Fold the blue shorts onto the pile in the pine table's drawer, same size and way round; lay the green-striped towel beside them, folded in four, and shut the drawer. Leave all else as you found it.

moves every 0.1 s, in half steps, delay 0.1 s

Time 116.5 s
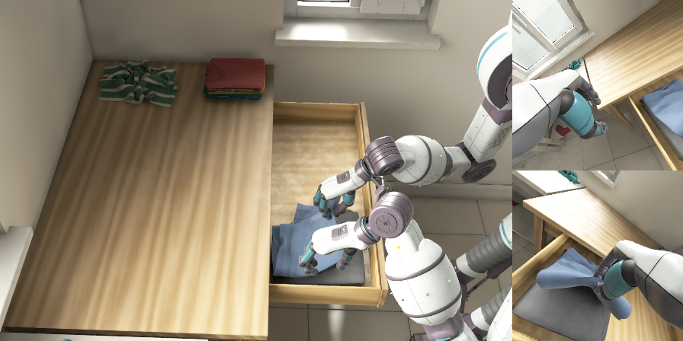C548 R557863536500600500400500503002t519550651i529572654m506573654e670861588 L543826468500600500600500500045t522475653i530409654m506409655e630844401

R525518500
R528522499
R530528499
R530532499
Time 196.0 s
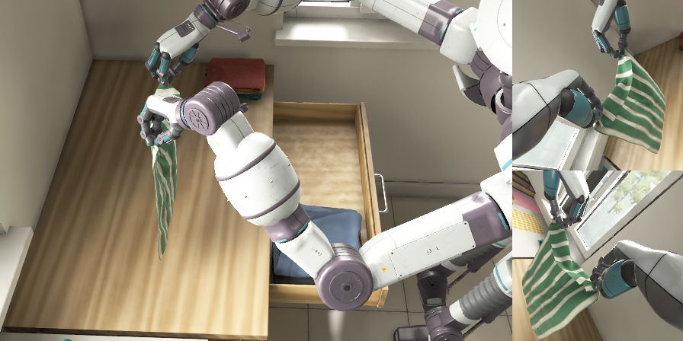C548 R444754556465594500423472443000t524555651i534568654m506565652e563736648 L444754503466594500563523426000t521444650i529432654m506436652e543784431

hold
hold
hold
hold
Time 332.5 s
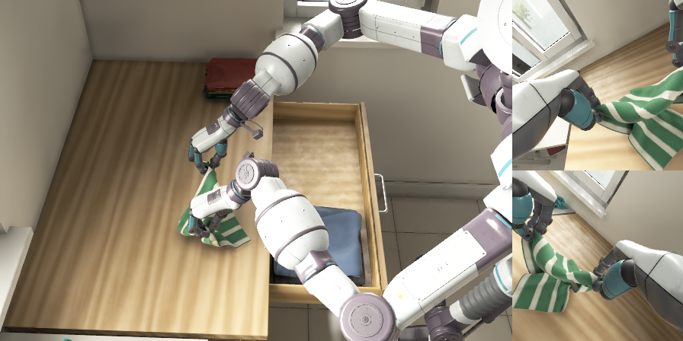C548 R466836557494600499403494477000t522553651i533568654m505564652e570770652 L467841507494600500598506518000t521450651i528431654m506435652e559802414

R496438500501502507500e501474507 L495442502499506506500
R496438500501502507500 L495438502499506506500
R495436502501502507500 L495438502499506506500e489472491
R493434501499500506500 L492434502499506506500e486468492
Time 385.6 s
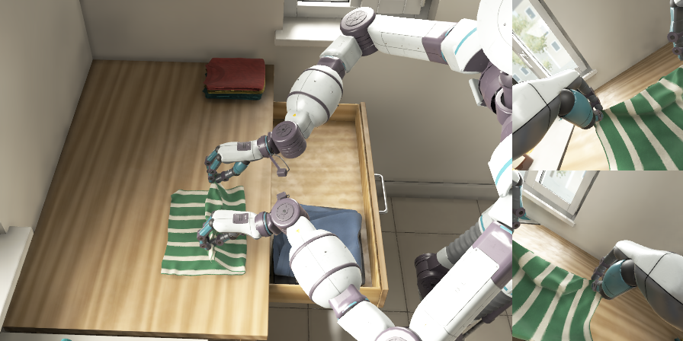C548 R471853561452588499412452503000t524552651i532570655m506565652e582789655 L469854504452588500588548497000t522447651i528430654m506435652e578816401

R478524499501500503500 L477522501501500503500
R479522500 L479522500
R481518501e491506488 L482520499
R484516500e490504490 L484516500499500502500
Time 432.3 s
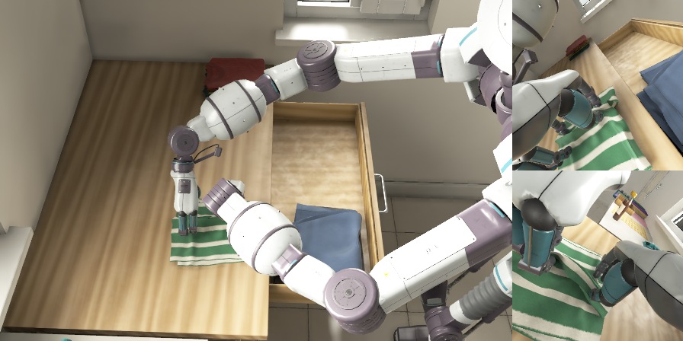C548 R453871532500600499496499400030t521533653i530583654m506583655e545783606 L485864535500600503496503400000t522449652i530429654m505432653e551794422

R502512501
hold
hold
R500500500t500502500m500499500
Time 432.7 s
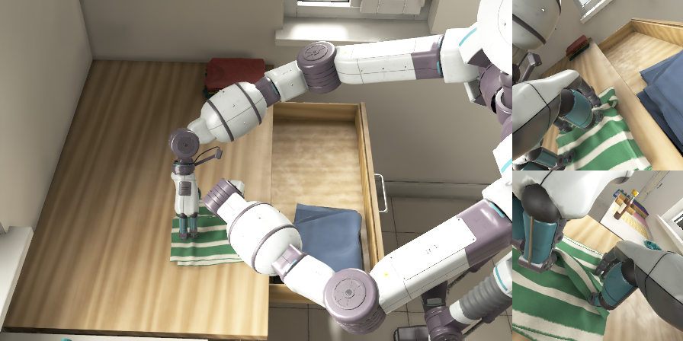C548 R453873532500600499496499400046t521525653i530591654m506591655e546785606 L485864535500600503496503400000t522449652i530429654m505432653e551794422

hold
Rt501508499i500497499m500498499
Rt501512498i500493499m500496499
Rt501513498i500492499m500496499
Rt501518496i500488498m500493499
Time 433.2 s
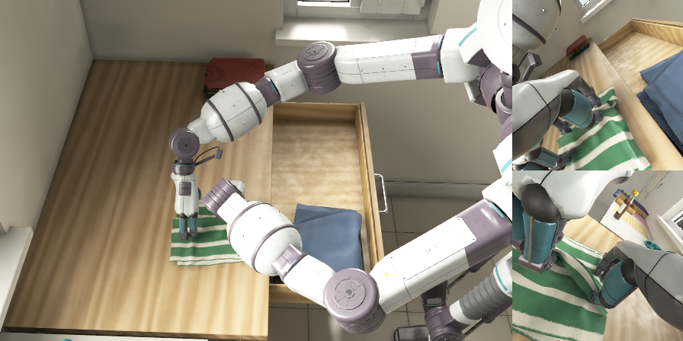C548 R453873532500600499496499400035t522532652i530587654m506588654e546785606 L485864535500600503496503400000t522449652i530429654m505432653e551794422

Rt501516496i500489498m500493499
Rt501513496i500490498m500493499
Rt500504500i500496500
Rt500499501m500497500 Lm501507496
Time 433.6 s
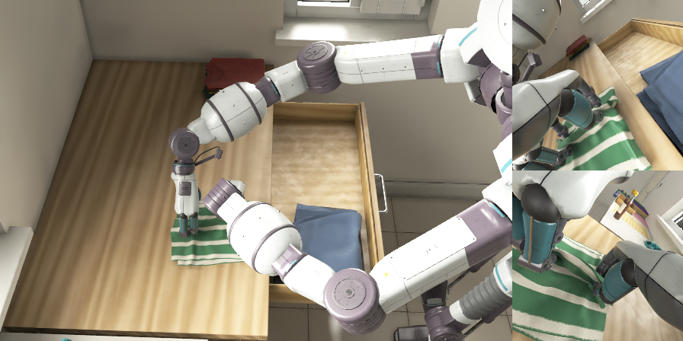C548 R453873532500600499496499400005t523551648i530574652m506580653e546785606 L485864535500600503496503400000t522449652i530429654m506432653e551794422

Rt499495503i500501501m500499501
Rt499497502i500500501m500498501
Rt499496502i500501501m500499501
Rt500502500i500497500m500497500
Rt500501500i500498500
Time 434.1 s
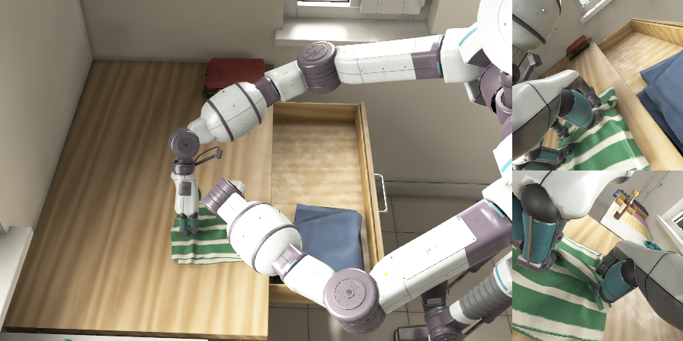C548 R453873532500600499496499400008t522547651i530574653m506577654e546785606 L485864535500600503496503400000t522449652i530429654m506432653e551794422

Rt501507498i500495499m500496499
Rt501508498i500495499m500496499
Rt502516494i500489496m500494498
Rt502517493i500488495m500494498
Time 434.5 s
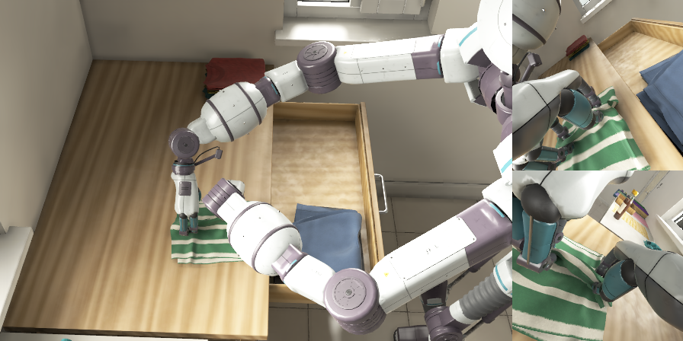C548 R453873532500600499496499400001t523551650i530571653m506572653e546785606 L485864535500600503496503400000t522449652i530429654m506432653e551794422

Rt502521491i499484494m501493497
Rt502522491
Rt502522490i499483493m500493497
Rt502523490i500482493m500492497
hold
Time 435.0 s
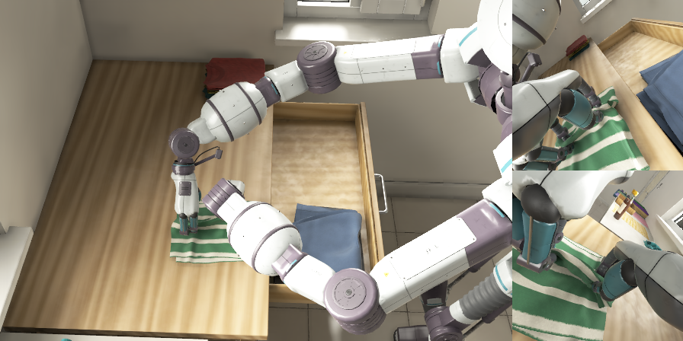C548 R453873532500600499496499400000t522552650i529572653m506571652e546785606 L485864535500600503496503400000t522449652i530429654m506432653e551794422

hold
Rt502524490i499482493
hold
Ri499481493m500492497
Rt502524489i499480492m500491497
Rt502525489
hold
Rm501491496
Ri500480492
R499496497 L500498500
R499492493
R500490491t502526488 L499496497
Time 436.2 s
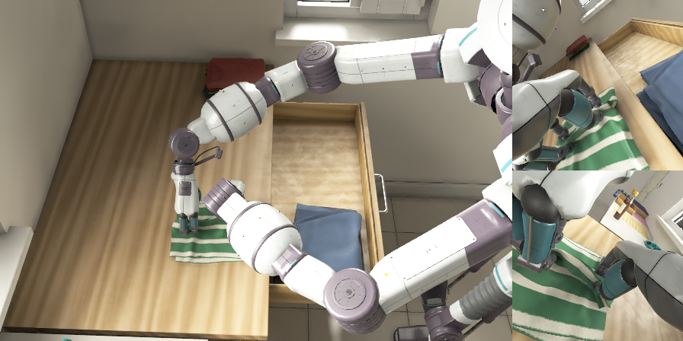C548 R453873532500600499496499400000t523551651i531571654m505569653e546785606 L485864535500600503496503400000t522449652i530429654m506432653e551794422

R500488491 L499496497
R500486491 L499494497
R500484488 L501494498
R500486488
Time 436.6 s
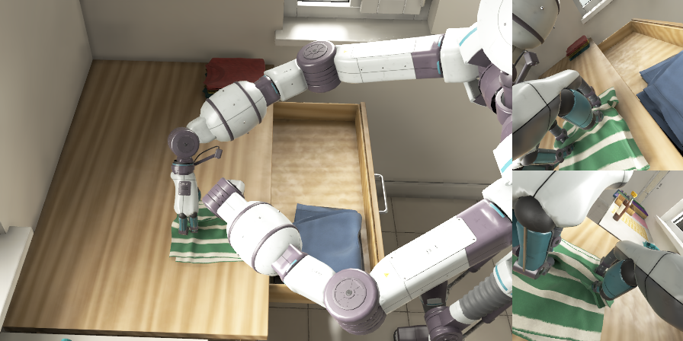C548 R453870530500600499496499400000t523551651i531570654m505569653e545784606 L485863535500600503496503400000t522449652i530429654m506432653e551794421

R500486488 L499496497
R500488491 L499496497
R499490493
hold
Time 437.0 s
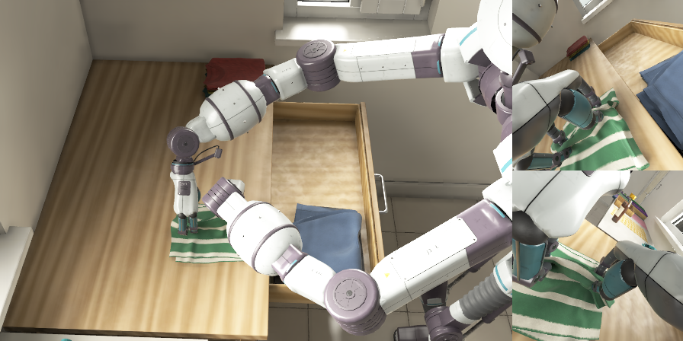C548 R453868528500600499496499400000t523551651i531570654m505569653e545782606 L485862534500600503496503400000t522449652i530429654m506432653e551793421

L500500500
hold
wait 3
R502498501t502525489i498481492
R503496504t501516494i498487495m501495498
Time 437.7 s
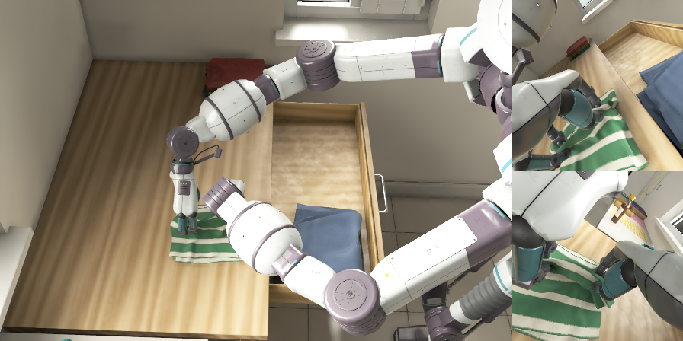C548 R453867528500600499496499400000t523551651i531570654m505569653e545782605 L485862534500600503496503400000t522449652i530429654m506432653e551793420

Rt499498500i499499499m501503500
R500496504t499493502i500501501m500503501
Rt499488502i500506501m500506501
R500498504t499491502i500504501m500503501
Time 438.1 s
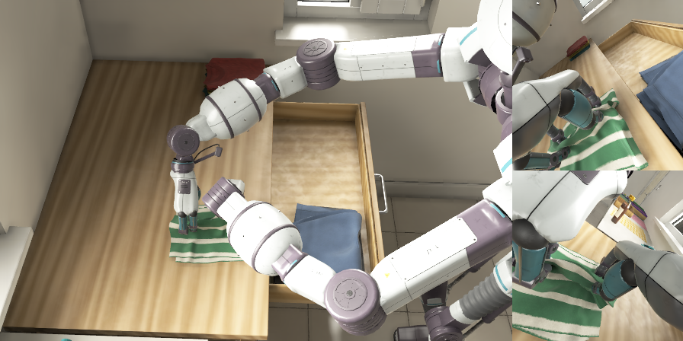C548 R454866528500600499496499400005t522547652i530572655m506572654e545782606 L485862534500600503496503400000t522449652i530429654m506432653e551793420

R500498504t500493501i500505500m500504500
R500498504t500499500i500500499m500500499
R501498503t500498500i500503500m500503500
R501500503t500500499i500501500m500501500e498494504
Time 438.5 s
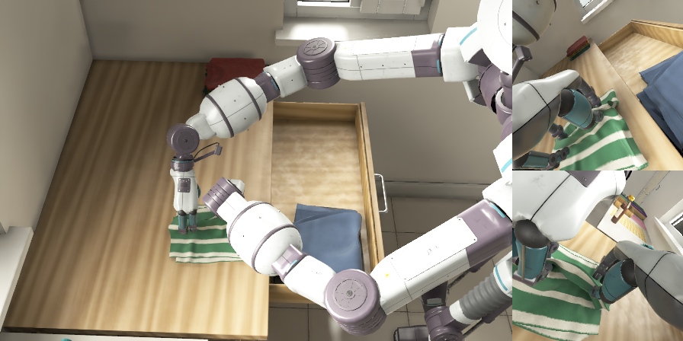C548 R454866529500600499496499400016t521539654i530576654m506576654e545782607 L485862534500600503496503400000t522449652i530429654m506432653e551793420

R500502504t500497500i500504500m500504500e498494504
Rt500499500i500501500m500501500
R500502504t500496500i500504500m500504500
R500502504t500498500i500501500m500501500
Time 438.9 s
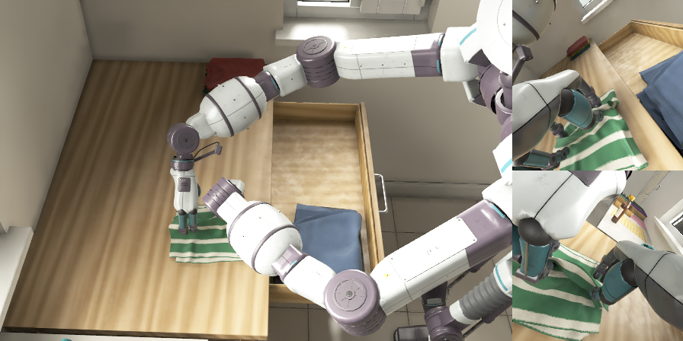C548 R454866530500600499496499400021t521538653i530579655m506579654e545781608 L485862534500600503496503400000t522449652i530429654m506432653e551793420

R500504504t500495500i500504500m500504500
R501504503t500499500i500501500m500501500
R501504503t500496500i500504500m500504500
R501506503t500494500i500506500m500507500
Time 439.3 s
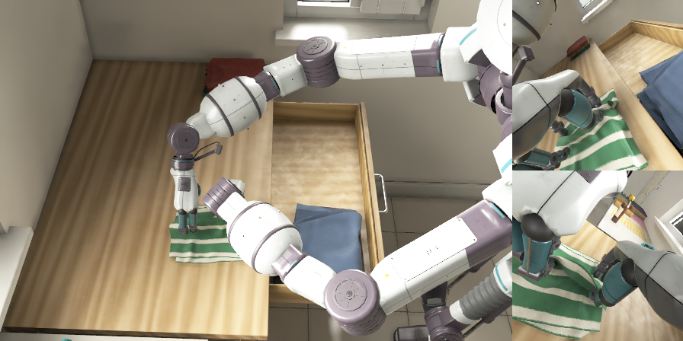C548 R454867531500600499496499400028t521534653i530582655m506582654e545781608 L485862534500600503496503400000t522449652i530429654m506432653e551793420

R500506504t500490500i500509500m500510500
R500506504t500489500i500510500m500511500
R501510503t500490500i500510500m500510500
R500516500
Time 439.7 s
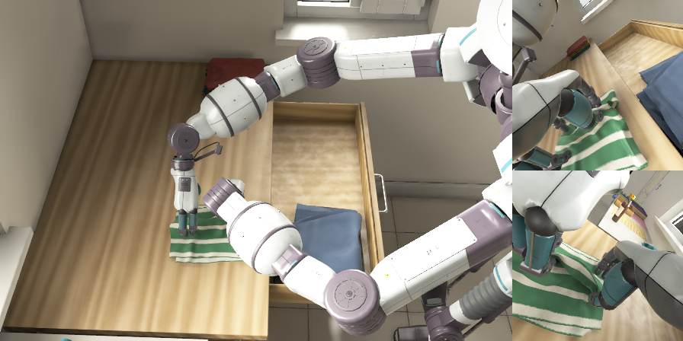C548 R454868532500600499496499400050t521523653i530593655m506594654e545782608 L485862534500600503496503400000t522449652i530429654m506432653e551793420

R501522498
R498524499
R500524500
R500520500
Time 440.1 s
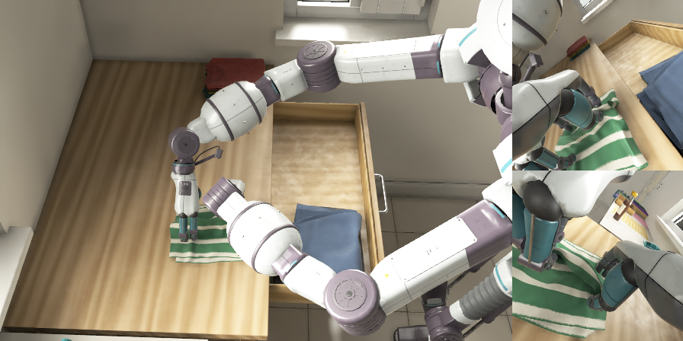C548 R454872531500600499496499400059t521518653i530598655m506598654e545784606 L485862534500600503496503400000t522449652i530429654m506432653e551793420

hold
R499504502
hold
Rt501503500i500499500
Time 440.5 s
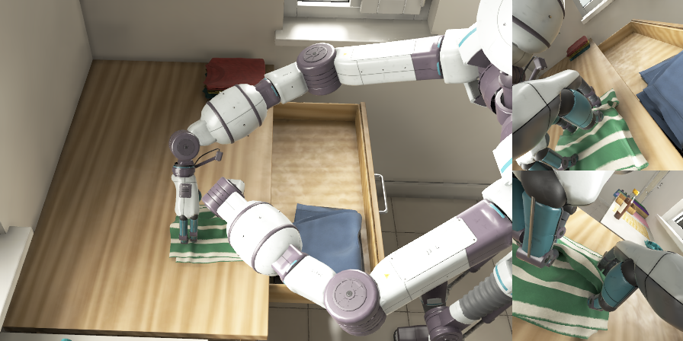C548 R454874531500600499496499400059t521518653i530598655m506598654e546786605 L485862534500600503496503400000t522449652i530429654m506432653e551793420

R501500498t501502500i500498500m500498500
Rt500503500i500497500m500497500
R501500498t500505500i500497500m500499500
Rt501516498i500491499m500496499
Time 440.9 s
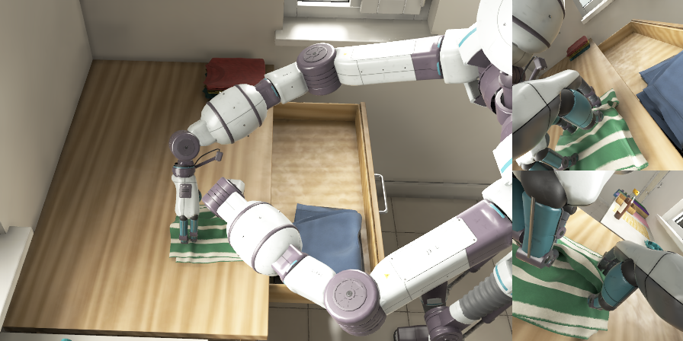C548 R454874531500600499496499400054t521521653i530595655m506596654e546786605 L485862534500600503496503400000t522449652i530429654m506432653e551793420

Rt502526495i500484497m500492498
R498500499t501520495m500491498
Rt499489502i500505501m500500501
R499500497t498483504i500508503m500500502
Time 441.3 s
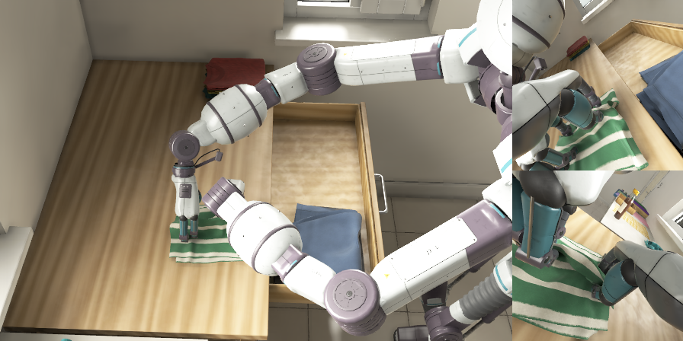C548 R454874531500600499496499400020t523544649i530581652m506588653e546786605 L485862534500600503496503400000t522449652i530429654m506432653e551793420

Rt499486503i500506502
R501500498t500498500i500498500m500498500
R501500498t500503500i500498500m500499500
Rt501514498i500492499m500496499
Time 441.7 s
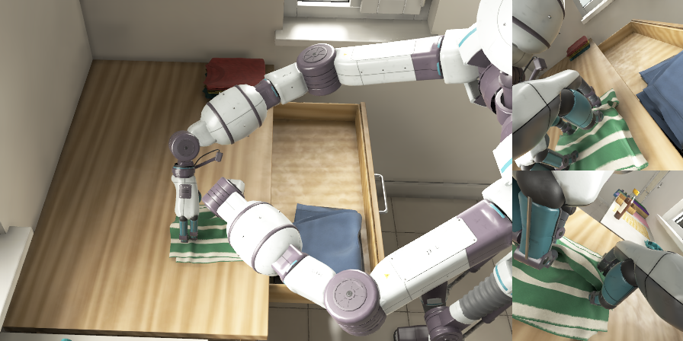C548 R454874531500600499496499400040t521528653i530588655m506589654e545786605 L485862534500600503496503400000t522449652i530429654m506432653e551793420

R499500497t500502500i500497500m500497500
Rt500503500i500497500
Rt501511497i500491498m500495499
Rt502522494i500485496m500492498
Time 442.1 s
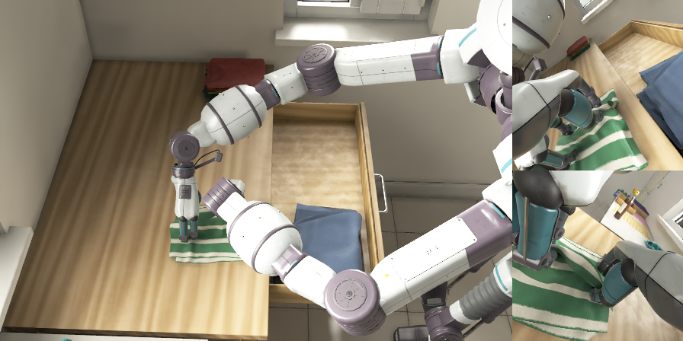C548 R454874530500600499496499400029t522535653i530583654m506586654e545786604 L485862534500600503496503400000t522449652i530429654m506432653e551793420

R501500498t502521494i500486496m500492498
Rt501514495i499490497m500493498
Rt501508498
R501500498t501509498i500492498m500496500
